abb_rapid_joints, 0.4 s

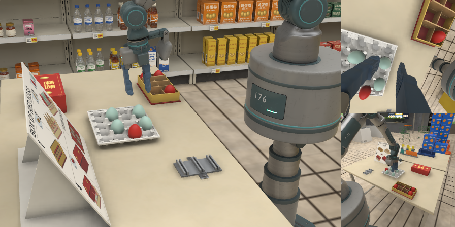R joints 28 43 102 -2 44 -94, 484 -253 105, -15 5 -99, -91 39 16, 45. Torso joints 256. Base. Camera 1330 829 673, -60 -67 -43, -76 65 2
MoveAbsJ [28.5,42.7,101.6,-1.9,44.4,-93.8], vmax, fine, tool0;
g_MoveTo 44.7;
Set_torso [255.8];
Set_base [0.0,0.0,0.0];

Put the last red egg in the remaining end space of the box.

MoveAbsJ [18.9,45.3,96.0,0.9,46.5,-86.4], vmax, fine, tool0;
